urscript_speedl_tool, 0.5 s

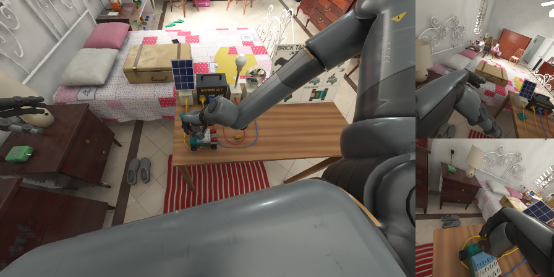R -69 508 323, -10 99 -6, -76 -4 64, 6, tips 17 35 123, 25 59 124, 6 56 124, -14 43 56. L -472 311 253, 70 59 41, 51 -1 -86, 96, tips 17 13 122, 29 -106 123, 6 -107 125, -18 -107 121. Camera 635, 0 86 50, 100 0 0

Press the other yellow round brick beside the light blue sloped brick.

speedl(in_tool([0.012, 0.005, 0.030, -0.01, -0.11, 0.01]), a=5) # right
rq_move(255) # right
set_thumb([-0.001, -0.012, 0.006]) # right
set_index([0.000, 0.005, 0.003]) # right
set_middle([0.000, 0.007, 0.004]) # right
set_ring([0.000, 0.000, 0.000]) # right
speedl(in_tool([0.001, 0.000, 0.001, 0.00, 0.00, 0.00]), a=5) # left
rq_move(0) # left
set_thumb([0.000, 0.000, 0.000]) # left
set_index([0.000, 0.000, 0.000]) # left
set_middle([0.000, 0.000, 0.000]) # left
set_ring([0.000, 0.000, 0.000]) # left
